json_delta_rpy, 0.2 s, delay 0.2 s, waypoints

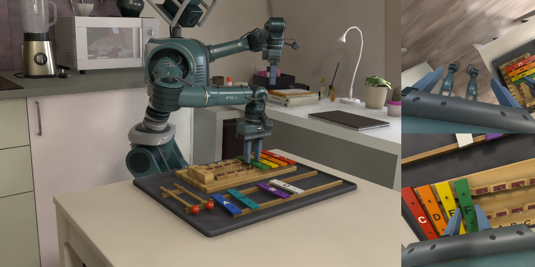R 358 -364 900, -1 0 -100, -73 -68 0, 32. L 417 2 1113, 0 0 -100, 0 -100 0, 110. Base. Camera 369 -1697 1334, -13 96 -26, 99 14 2

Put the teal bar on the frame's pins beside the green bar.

{"right": {"position": {"x": -4.2, "y": -41.0, "z": 30.0}, "rotation": {"roll": 0.1, "pitch": 0.0, "yaw": 0.1}, "grip": 0.37}, "base": {"forward": -0.1, "left": 0.1, "turn_left": 0.0}}
